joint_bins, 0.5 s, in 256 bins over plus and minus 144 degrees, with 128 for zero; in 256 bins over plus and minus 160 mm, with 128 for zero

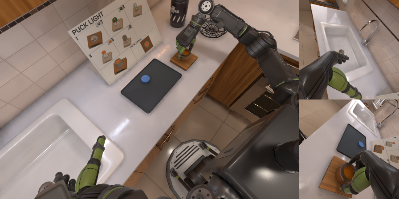R joints 80 38 -58 66 107 -95 -64, 541 -212 56, 0 1 -100, -6 100 1, 43, tips 15 7 124, 15 86 125, 7 43 74, -10 40 66, -22 40 59. L joints 41 130 13 125 -73 89 -35, 305 374 351, 80 -19 -56, 0 -95 32, 96, tips 15 12 123, 21 -106 124, 4 -106 125, -13 -107 122, -28 -104 102. Torso joints 351. Base. Camera 183 267 684, 38 -24 -90, -62 -78 -5

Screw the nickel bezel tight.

130 123 127 119 128 119 113 58 128 138 127 129 118 127 128 128 126 128 128 127 129 128 127 128 128 128 128 128 128 128 255 128 128 128 128 128 128 128 128 128 128 128 128 128 128 128 128 128 128 128
